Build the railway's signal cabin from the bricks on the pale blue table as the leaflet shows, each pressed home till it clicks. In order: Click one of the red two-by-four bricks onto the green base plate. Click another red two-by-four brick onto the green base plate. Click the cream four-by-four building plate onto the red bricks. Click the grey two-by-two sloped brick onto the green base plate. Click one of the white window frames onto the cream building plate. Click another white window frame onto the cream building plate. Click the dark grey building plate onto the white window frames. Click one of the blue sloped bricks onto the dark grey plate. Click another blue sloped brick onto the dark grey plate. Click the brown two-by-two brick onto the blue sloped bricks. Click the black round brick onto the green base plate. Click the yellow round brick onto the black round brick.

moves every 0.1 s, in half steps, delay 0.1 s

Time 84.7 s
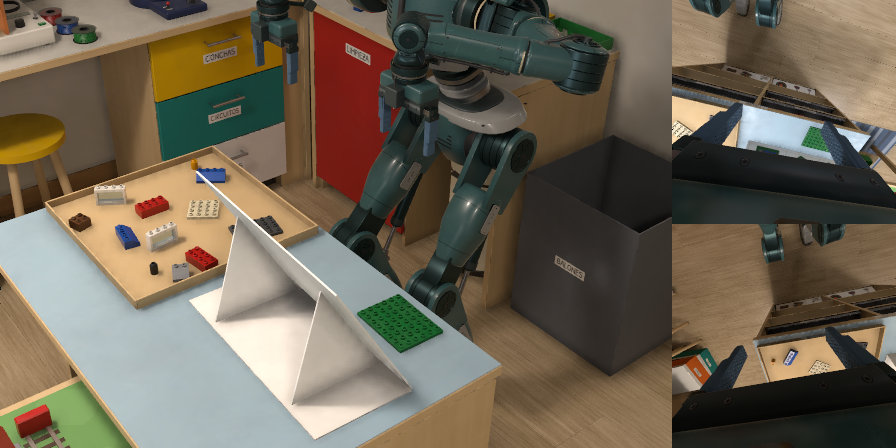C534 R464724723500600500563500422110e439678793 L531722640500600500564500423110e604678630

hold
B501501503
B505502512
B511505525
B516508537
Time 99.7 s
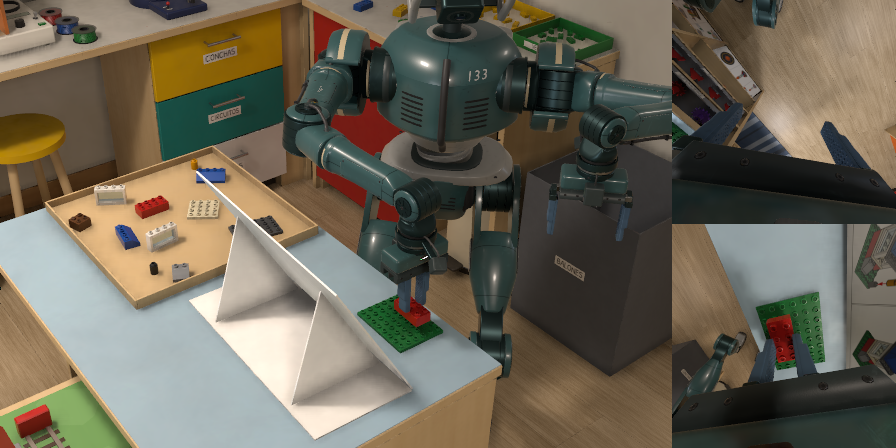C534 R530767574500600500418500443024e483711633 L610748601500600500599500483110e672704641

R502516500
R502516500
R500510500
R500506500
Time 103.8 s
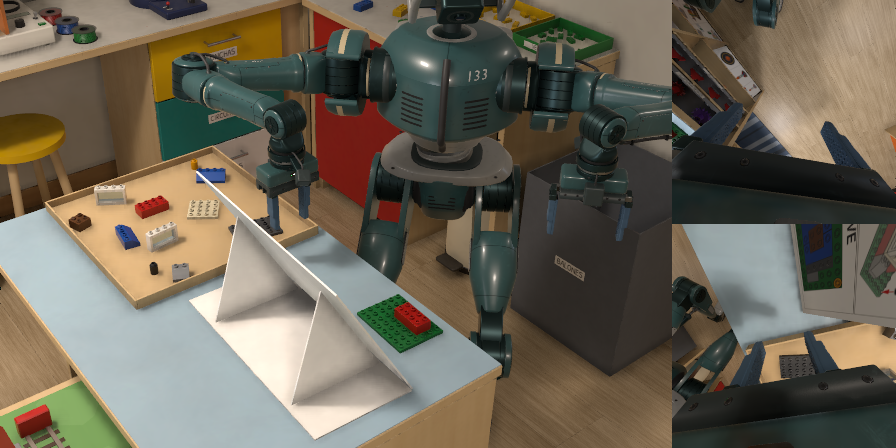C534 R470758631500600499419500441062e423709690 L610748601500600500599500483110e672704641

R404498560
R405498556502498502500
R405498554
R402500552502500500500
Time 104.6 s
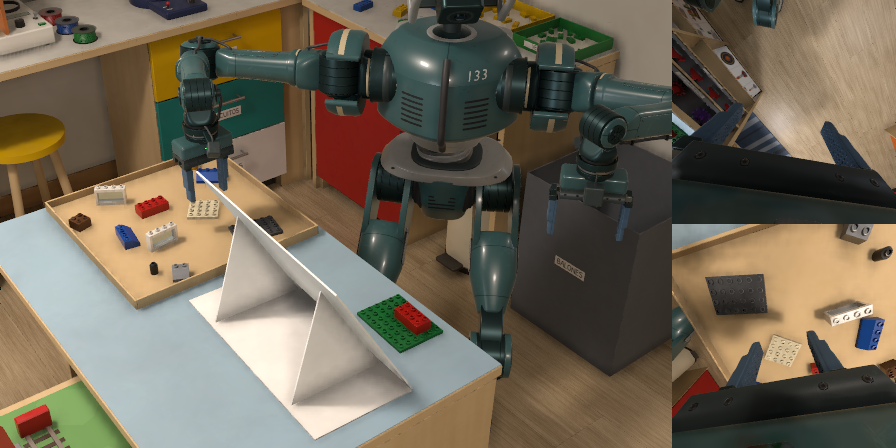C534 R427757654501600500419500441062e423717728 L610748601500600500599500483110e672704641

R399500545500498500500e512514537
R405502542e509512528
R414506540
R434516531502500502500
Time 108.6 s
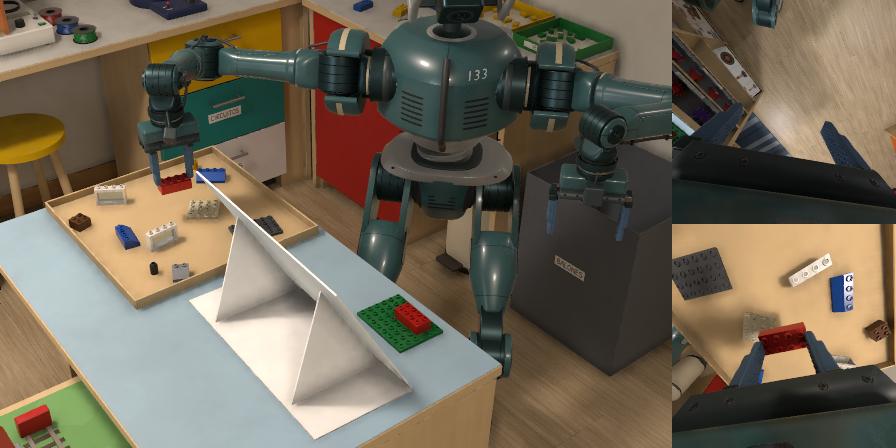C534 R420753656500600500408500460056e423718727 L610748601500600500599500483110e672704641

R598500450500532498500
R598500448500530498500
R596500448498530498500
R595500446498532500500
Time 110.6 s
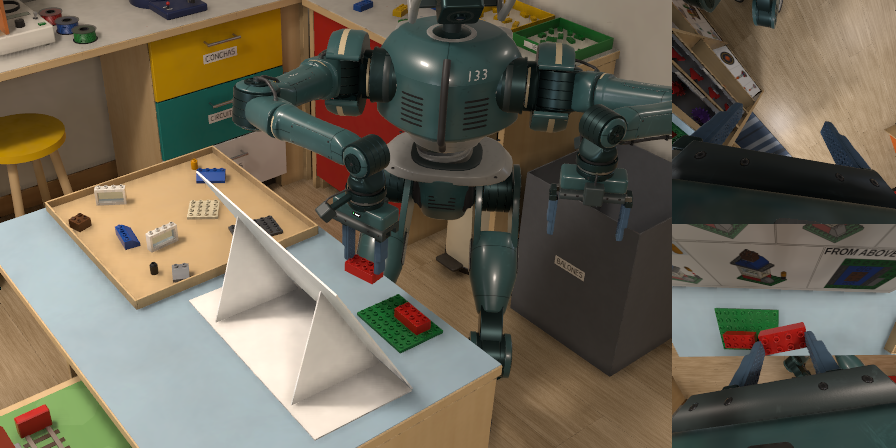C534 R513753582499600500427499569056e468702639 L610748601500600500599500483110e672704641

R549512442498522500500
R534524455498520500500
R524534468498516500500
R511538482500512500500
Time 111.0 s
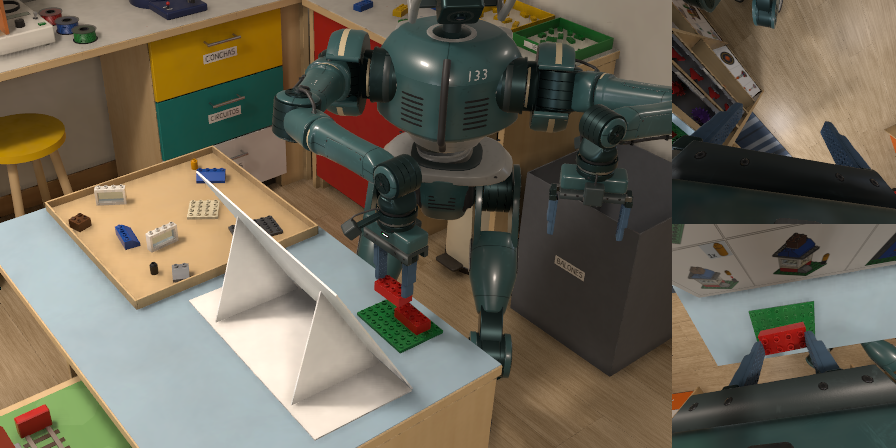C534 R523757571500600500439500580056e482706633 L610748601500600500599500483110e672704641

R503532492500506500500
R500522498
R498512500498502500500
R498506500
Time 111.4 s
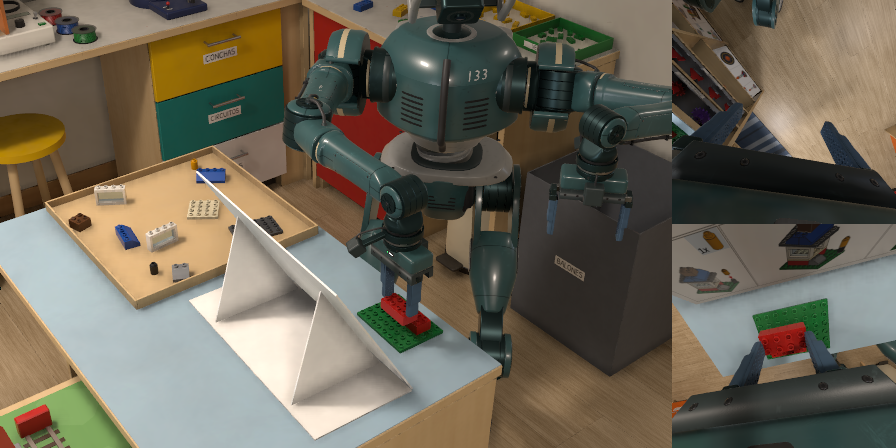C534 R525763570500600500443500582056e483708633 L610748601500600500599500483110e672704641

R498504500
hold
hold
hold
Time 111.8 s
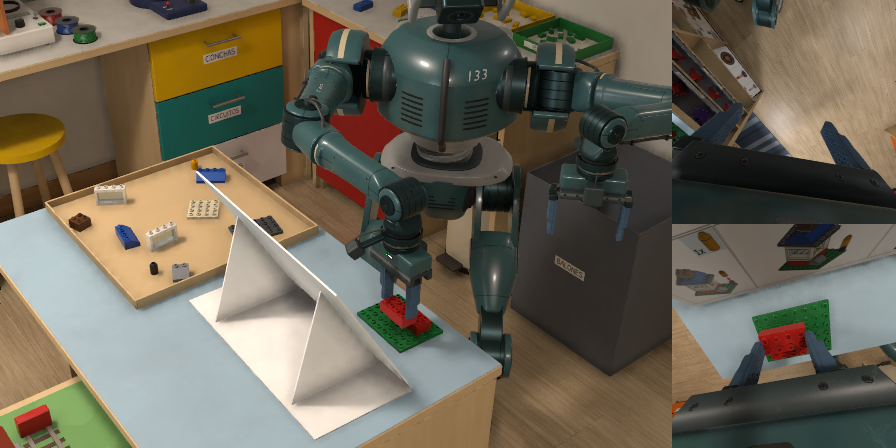C534 R524764570500600499443500582056e483708633 L610748601500600500599500483110e672704641

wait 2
R500502500
R500504498502498500500
R500508498
R500508500
R498512500
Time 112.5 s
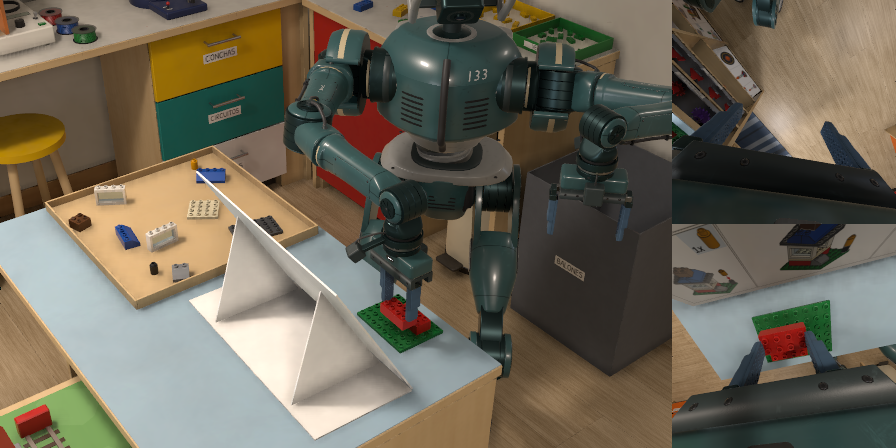C534 R524765569500600500442500582056e484709633 L610748601500600500599500483110e672704641

R498516500
R500518500
R500516500
R500512500
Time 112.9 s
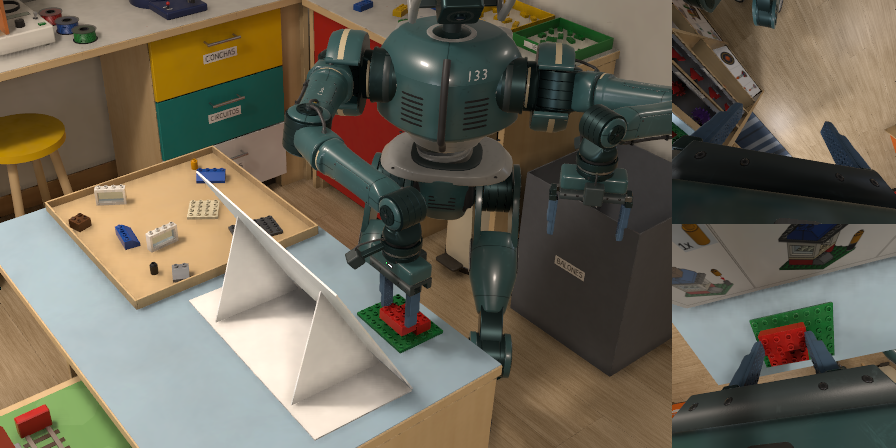C534 R524768569500600500442500582056e484711633 L610748601500600500599500483110e672704641

R502510500
R502506500
R500504500
R500504500
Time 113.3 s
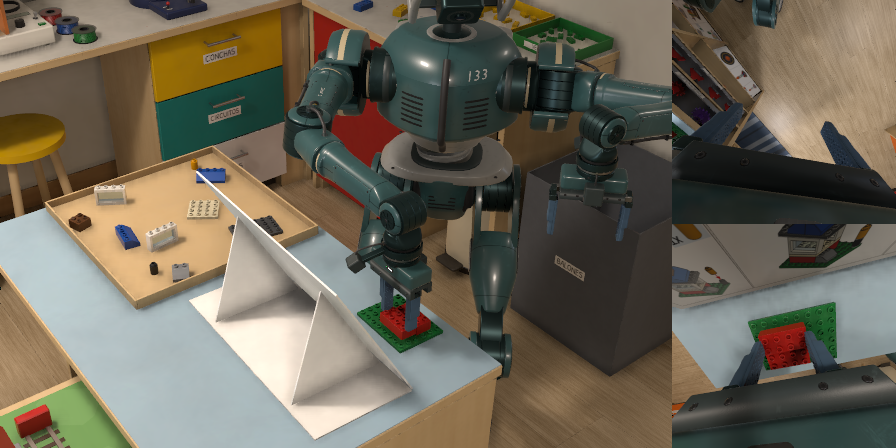C534 R524770569500600500443500582056e484712633 L610748601500600500599500483110e672704641

R500506500
R500514500
R500524500
R500534500502500500500
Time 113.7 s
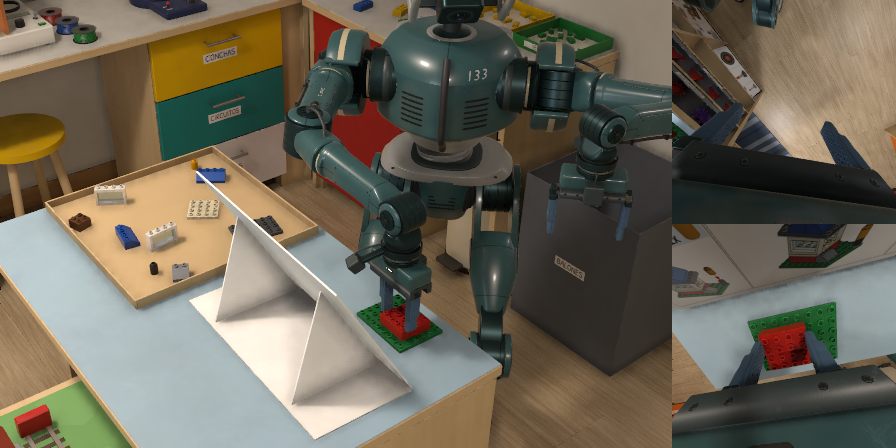C534 R524771569500600500443500582056e484712633 L610748602500600500599500483110e672704641

R500540500
R500538500
hold
hold
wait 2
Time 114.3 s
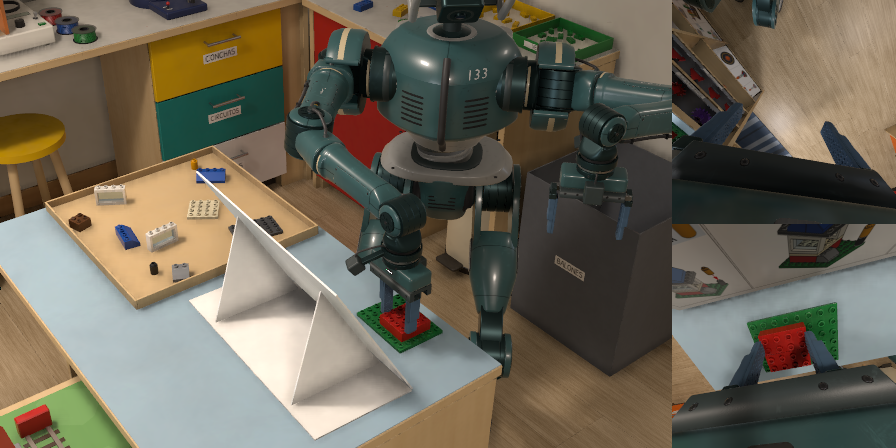C534 R524771569499600500443500582056e484713632 L610748602500600500599500483110e672704641

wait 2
R500520500
R500504500500500500510
R500502502500500500505
R500500502
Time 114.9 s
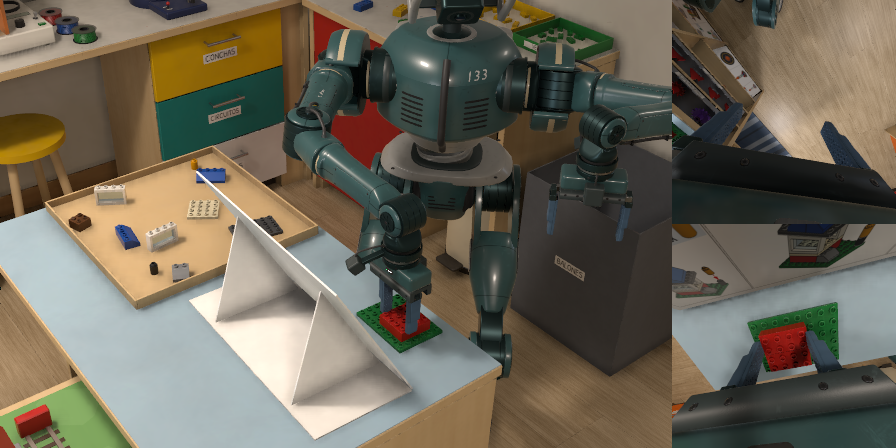C534 R524771569499600500443500582061e483712633 L610748601500600500599500483110e672704641

hold
hold
hold
R497476506500496500500
R489452518500492500500
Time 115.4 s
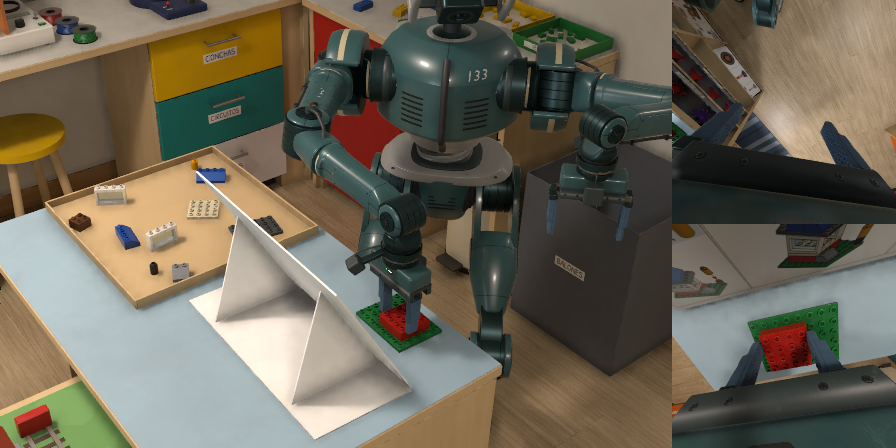C534 R524770570499600500442500581061e483711633 L610748601500600500599500483110e672704641

R469450547500486498500
R450464575500482498500
R440478589500480500500
R439486593500478500500
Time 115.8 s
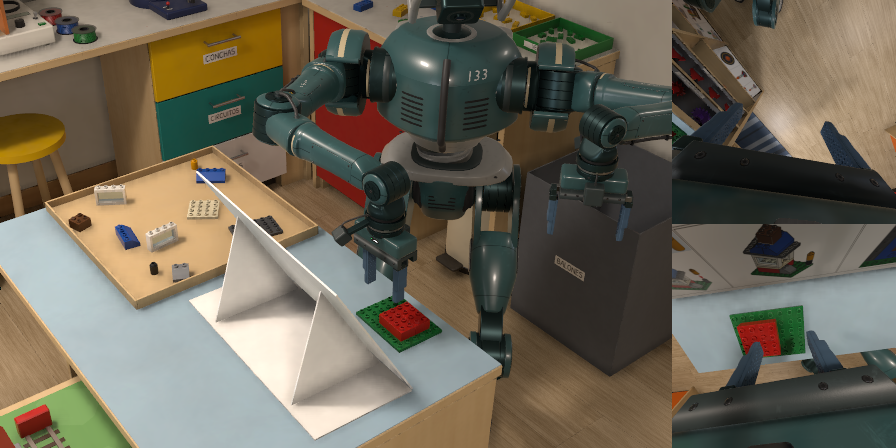C534 R515761584500600499432501574061e464706640 L610748601500600500599500483110e672704641

R439492593502476500500
R437492593502478500500
R437494593502478500500
R433494592502478500500e423494578
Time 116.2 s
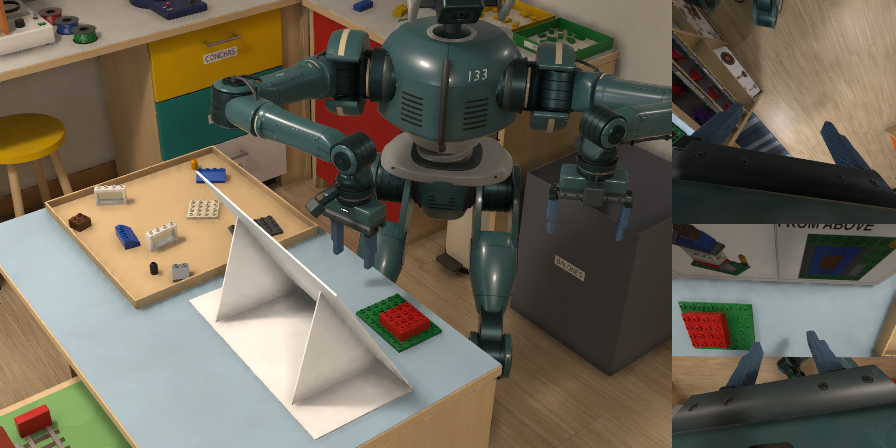C534 R503759602500600499422501563061e449705650 L610748601500600500599500483110e672704641

R429494591502478500500
R428494587502478500500
R424496584502476500500
R421496580502476500500
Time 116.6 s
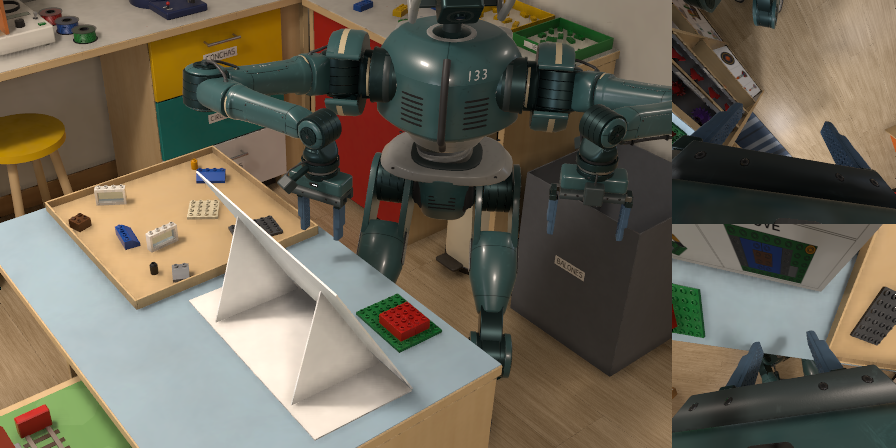C534 R488758621500600499413501549061e433705668 L610748601500600500599500483110e672704641

R418496577502478500500
R416498575502478500500
R412500572502478502500
R409500567500478502500
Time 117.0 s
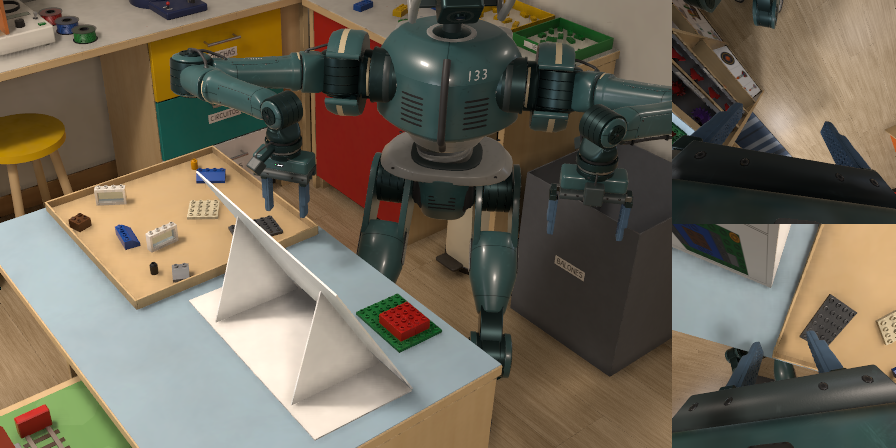C534 R470757637501600500406501533061e423709692 L610748601500600500599500483110e672704641

R407500565502478500500
R406500563502478500500
R406500559500478500500
R406500561502478500500
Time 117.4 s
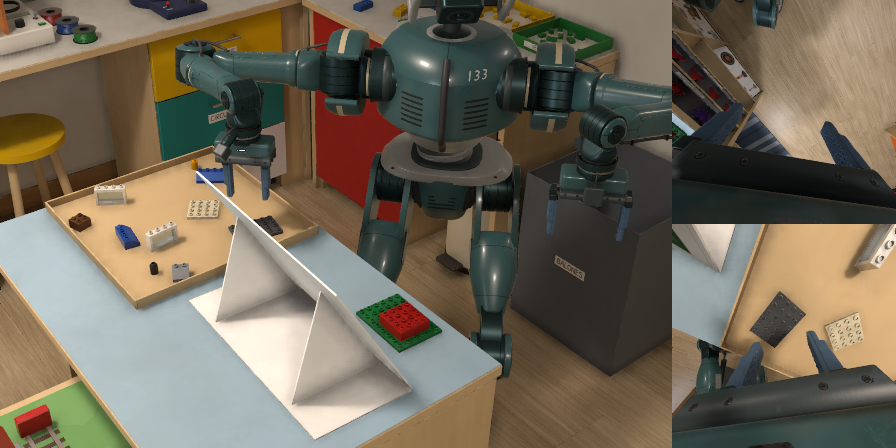C534 R448757653501600499401501515061e422716723 L610748601500600500599500483110e672704641

R409502557502478500500e521524577
R416504552500480502500e522526563
R434514541500484502500
R454524529502488502500
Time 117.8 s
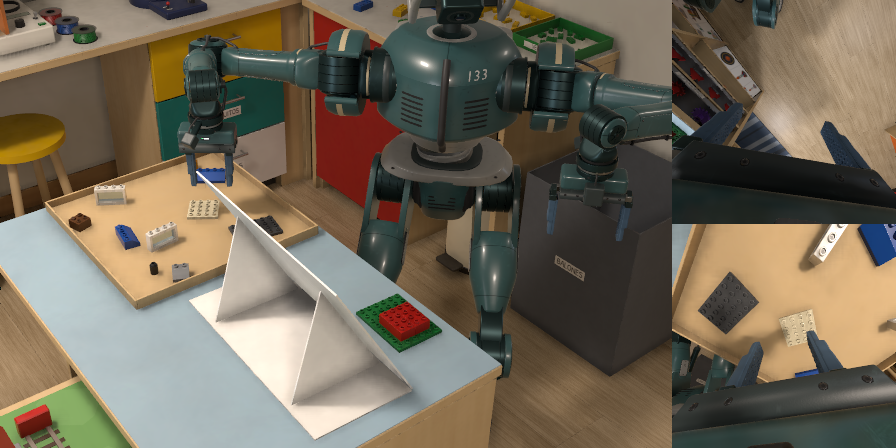C534 R431758663501600499400501502061e426720735 L610748601500600500599500483110e672704641

R477522514502492500500
R491514505
R498508500
R500506500
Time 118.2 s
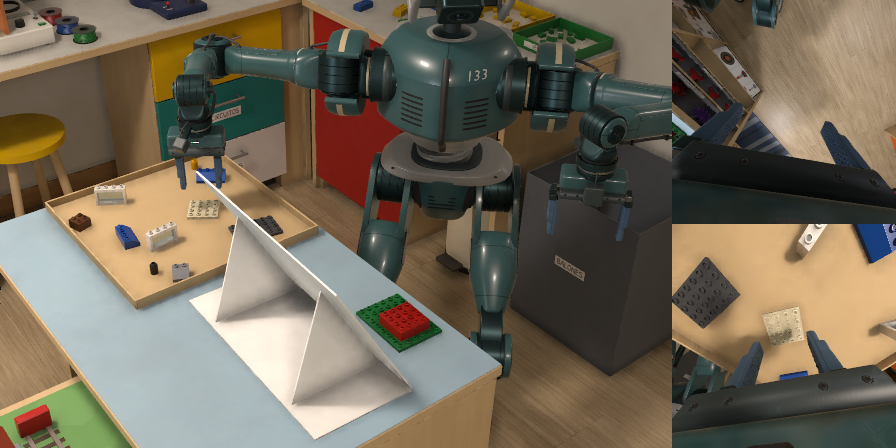C534 R427762666501600500400501497061e428721740 L610748601500600500599500483110e672704641

hold
hold
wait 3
R500520500
R500540500
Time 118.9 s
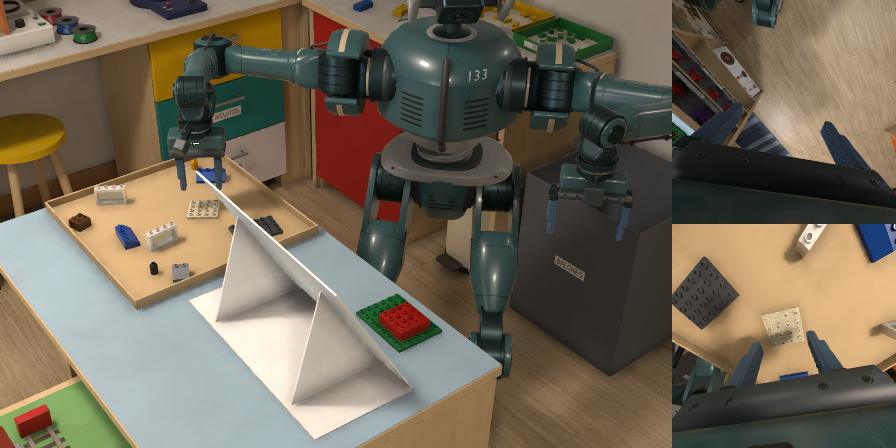C534 R427763666500600500400500497061e428721740 L610748601500600500599500483110e672704641

R500548500
R500544500
R500534500
R500524500
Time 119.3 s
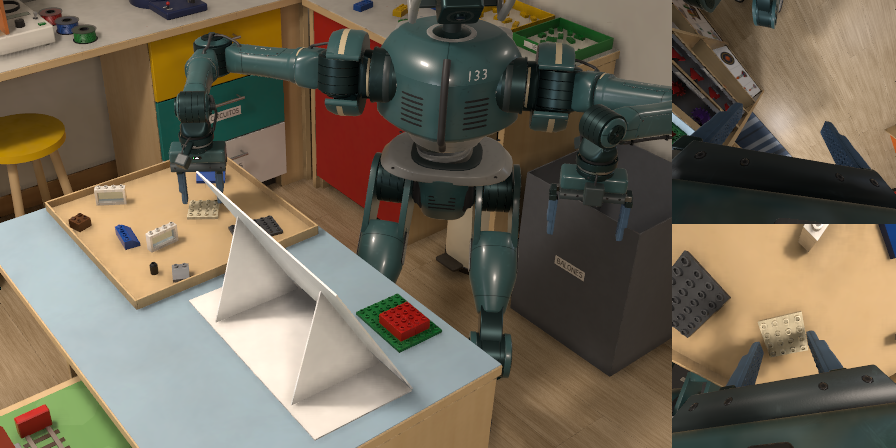C534 R427773666500600501400500497061e428720741 L610748601500600500599500483110e672704641

R500512500
hold
hold
R500500500500498502460
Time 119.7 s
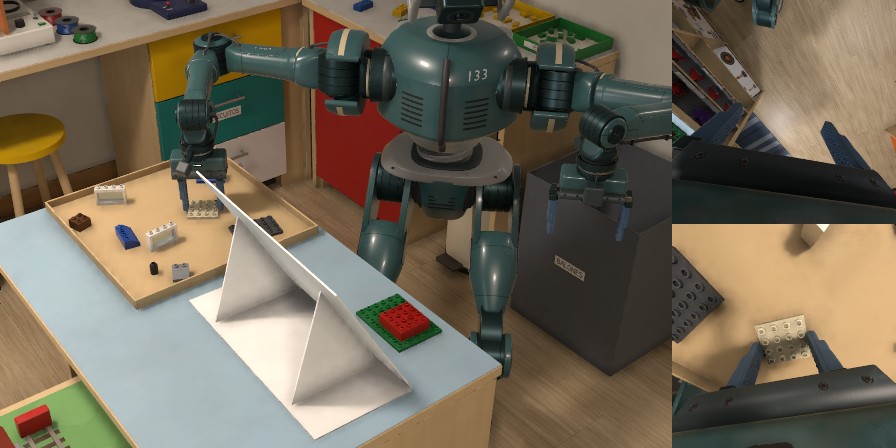C534 R427775666500600500400500497061e428720741 L610748601500600500599500483110e672704641

R500500500500498502460
R500500500500500500460
R500500500500500500490
R500500500500500500490
R500500500500500500490
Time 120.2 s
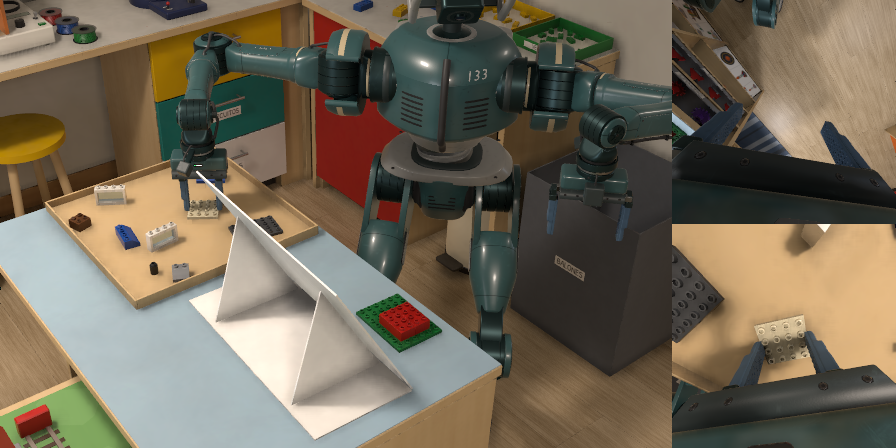C534 R427775666500600500400500496056e428720741 L610748601500600500599500483110e672704641

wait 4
R500474500e500512498
R504446499e498510498
R523428486500496500500
R548428472500492500500
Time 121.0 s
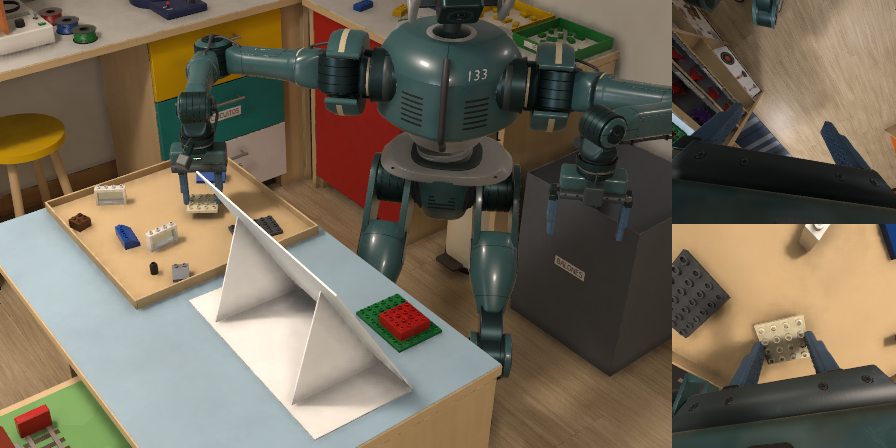C534 R428767666500600500400500496056e427721739 L610748602500600500599500483110e672704641

R570452457500490500500
R586482448500488498500
R595496444500486498500
R595496444500488500500
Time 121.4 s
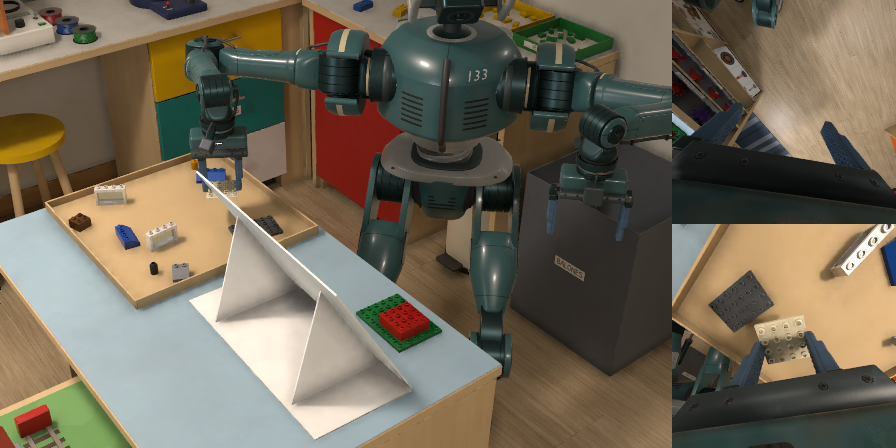C534 R444759656500600500401500488056e423717725 L610748601500600500599500483110e672704641

R595496442500488500500
R594498441500488498500
R594498439500488498500e506470387
R591496435498488500500e516466385
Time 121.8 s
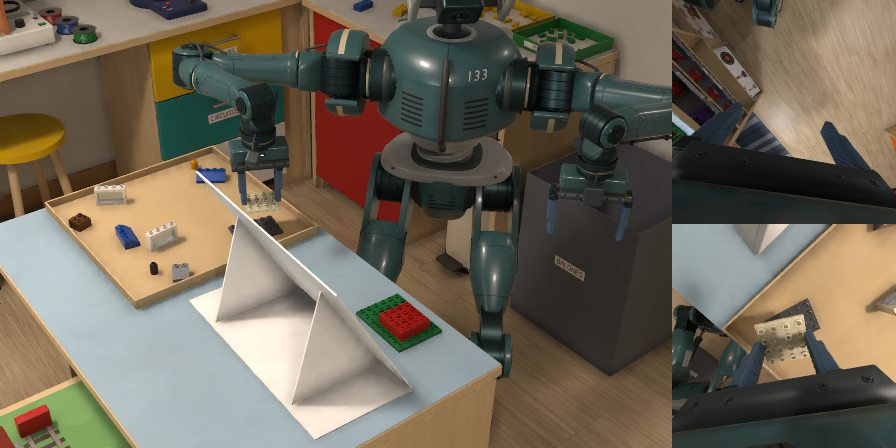C534 R464758643500600501402500479056e421711700 L610748601500600500599500483110e672704641

R587496432498486500500e526468387
R585498432500486498500
R582498427500488498500
R581498423498488500500
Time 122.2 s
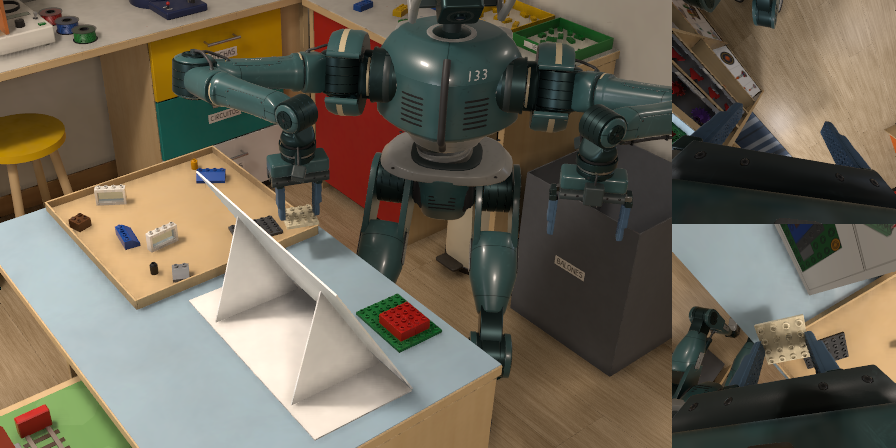C534 R483757629500600501405500469056e429705675 L610748601500600500599500483110e672704641

R577498418498488500500
R574498415498488500500
R570500415498488500500
R566500412498486500500
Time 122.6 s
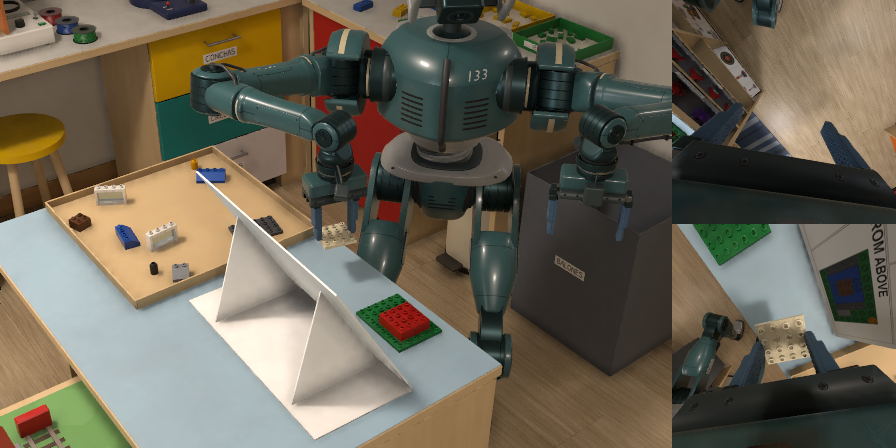C534 R500757611499600501408500461056e444704655 L610748601500600500599500483110e672704641

R563500409498486500500
R561500407498488500500
R559498409498488500500
R556500414498488500500
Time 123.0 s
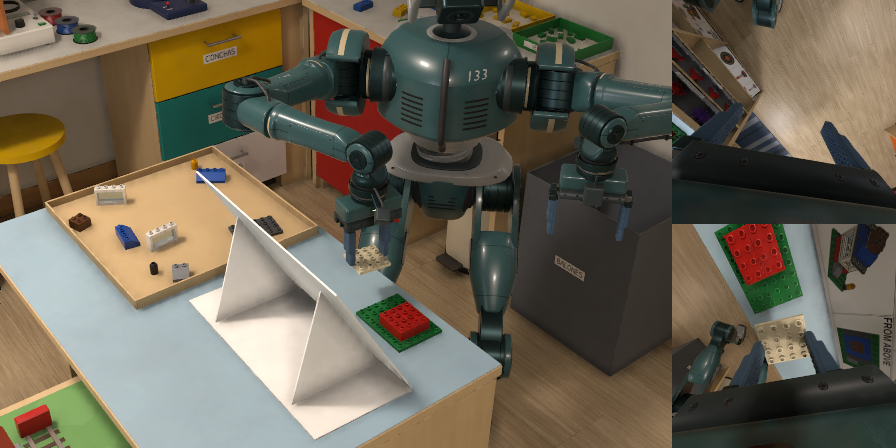C534 R514757591499600501412500452056e462704641 L610748601500600500599500483110e672704641

R550502423498490500500
R545508431498490500500
R532520447498492500500
R521534461498494500500
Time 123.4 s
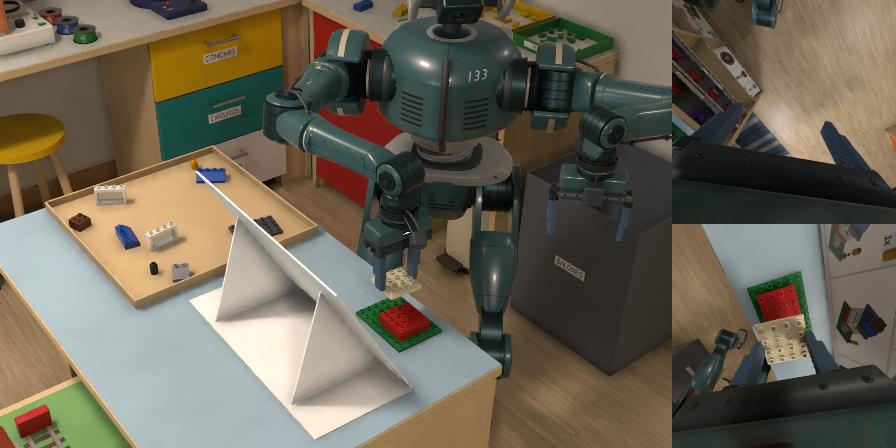C534 R526758576499600501416500446056e480706634 L610748601500600500599500483110e672704641

R508538477498496500500
R502534490500496500500
R499524496
R498514498
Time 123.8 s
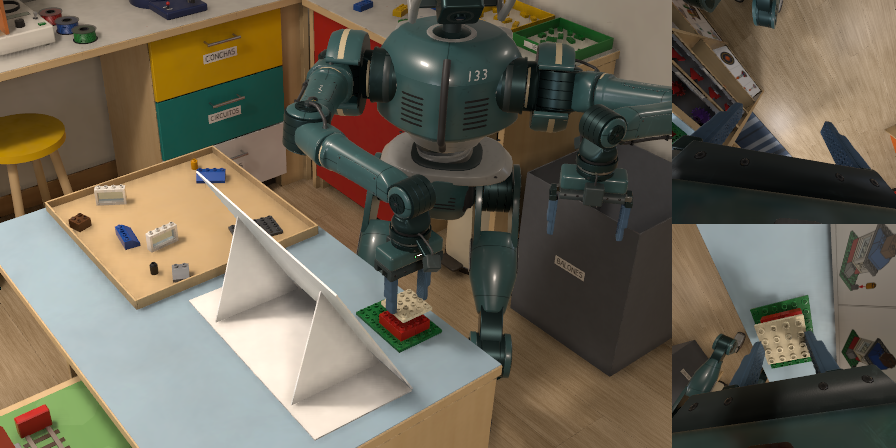C534 R528766572500600500418500443056e484710633 L610748601500600500599500483110e672704641

R498506500
R500504502
hold
R500502500
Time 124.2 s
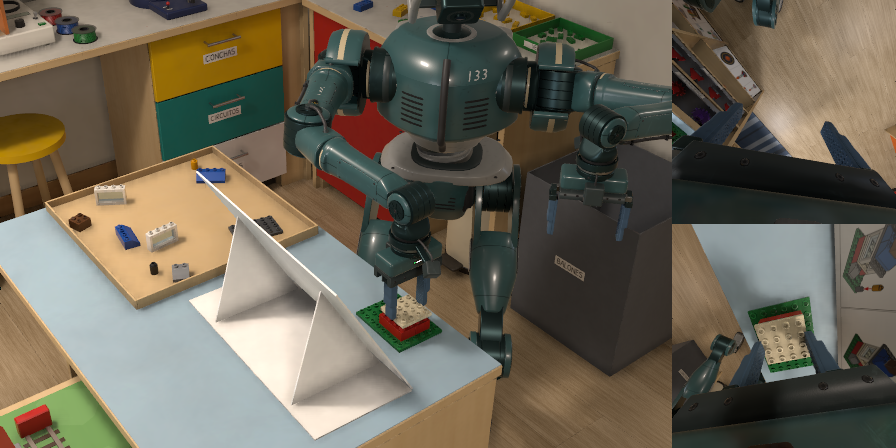C534 R528767572499600500418500443056e484711633 L610748601500600500599500483110e672704641

hold
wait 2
R498500502
R496502501
R496504501
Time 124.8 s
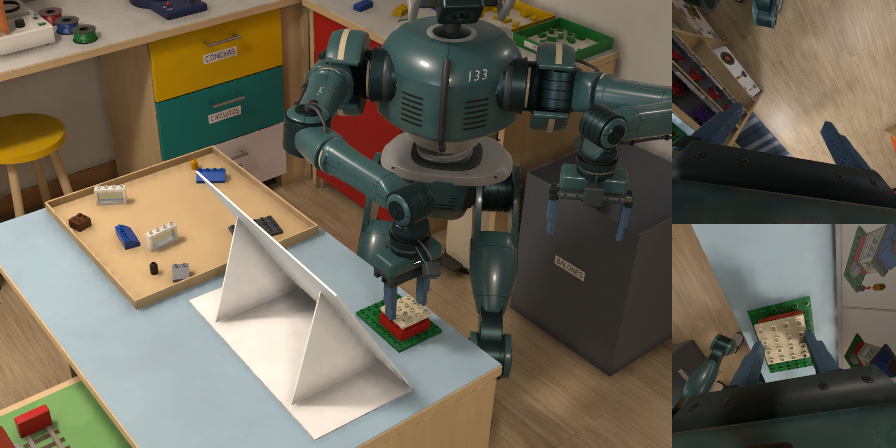C534 R527767572499600500418500443056e483711633 L610748601500600500599500483110e672704641

hold
R500504500
R500506500
R500506500
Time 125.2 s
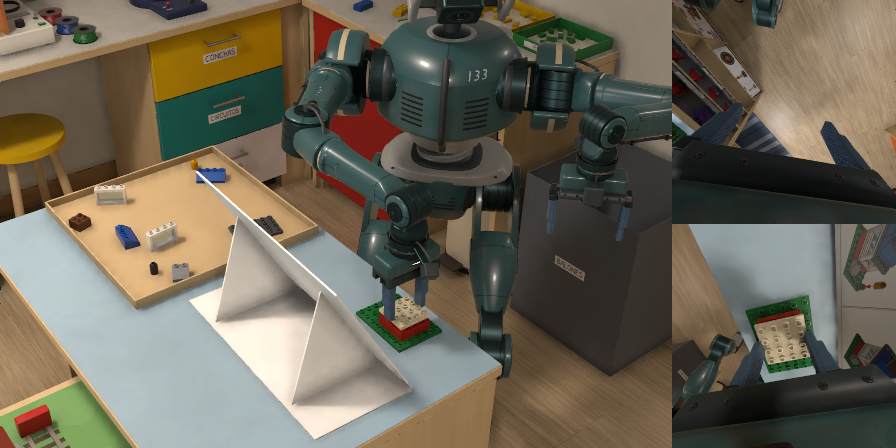C534 R527769572499600500418500443056e483712633 L610748601500600500599500483110e672704641

R500504500
R500504500
R500506500
R500512500
R500522500
R500530500
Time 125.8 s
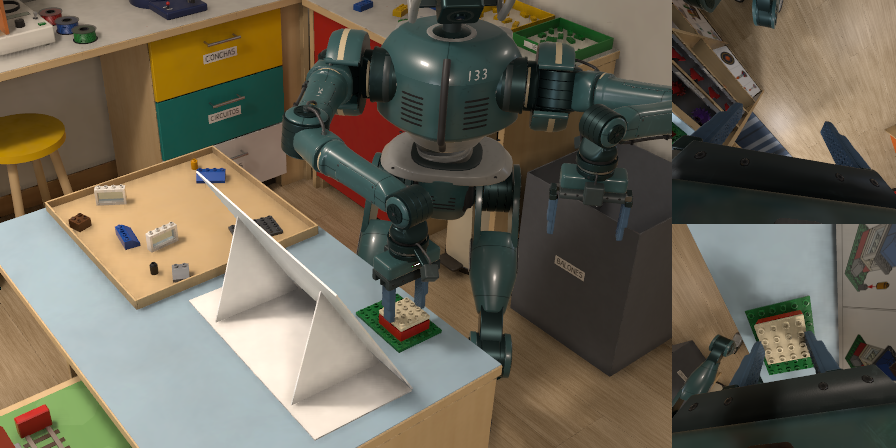C534 R527769572499600500418499443056e483712633 L610748602500600500599500483110e672704641

R500538500
R500546500
R500552500504500501500
R500554500
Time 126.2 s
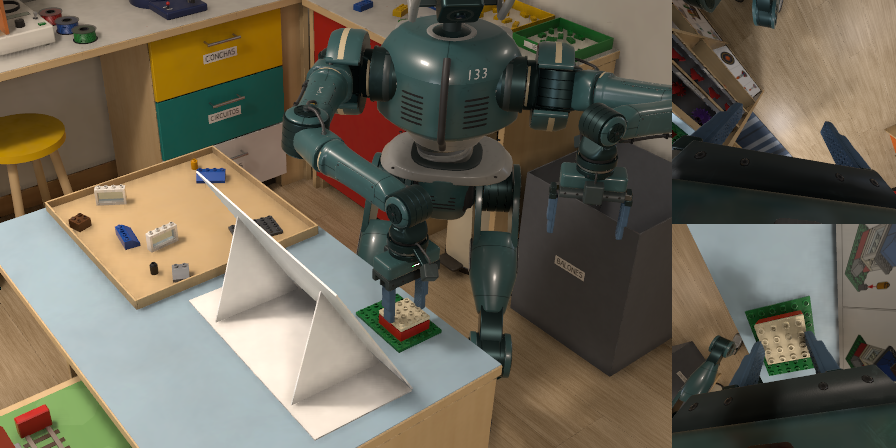C534 R527770572500600499418499443056e483713633 L610748602500600500599500483110e672704641

R499504496500500500500
hold
hold
hold
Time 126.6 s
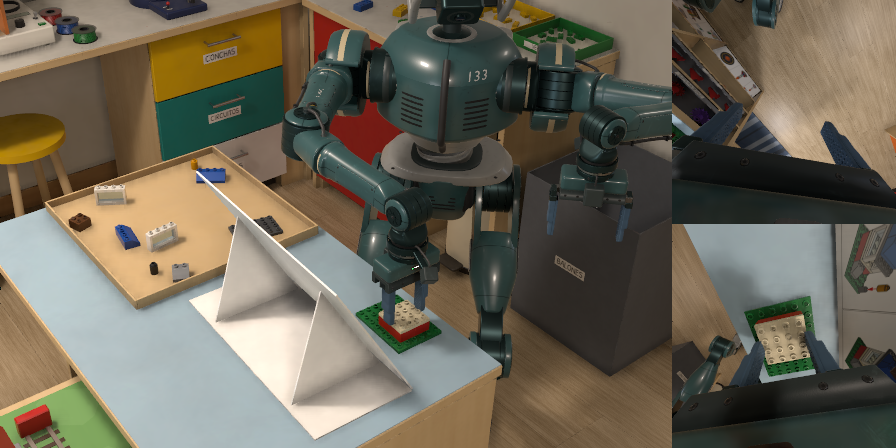C534 R527770571500600499418499443056e483712633 L610748602500600500599500483110e672704641

hold
R502504500500500500510
R500504500502500500505 L500502500
hold
